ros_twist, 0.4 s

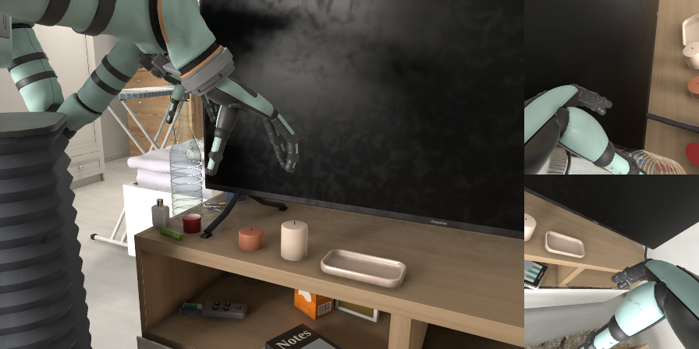R 432 -383 261, 0 0 -100, 100 0 0, 81, tips 13 -10 103, 18 89 104, 3 90 105. L 429 99 259, 0 0 -100, -100 0 0, 81, tips 13 10 103, 18 -89 104, 3 -89 105. Camera 284 -907 390, 29 92 -25, 95 -30 0

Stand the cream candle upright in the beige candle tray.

right_twist: {linear: {x: 0.035, y: 0.056, z: -0.004}, angular: {x: 0.00, y: -0.01, z: 0.09}}
right_gripper: {position: 0.081}
right_thumb: {thumb_x: 0.000, thumb_y: 0.000, thumb_z: 0.000}
right_index: {index_x: 0.000, index_y: 0.000, index_z: 0.000}
right_middle: {middle_x: 0.000, middle_y: 0.000, middle_z: 0.000}
left_twist: {linear: {x: 0.000, y: -0.012, z: 0.001}, angular: {x: 0.00, y: 0.00, z: 0.00}}
left_gripper: {position: 0.081}
left_thumb: {thumb_x: 0.000, thumb_y: 0.000, thumb_z: 0.000}
left_index: {index_x: 0.000, index_y: 0.000, index_z: 0.000}
left_middle: {middle_x: 0.000, middle_y: 0.000, middle_z: 0.000}
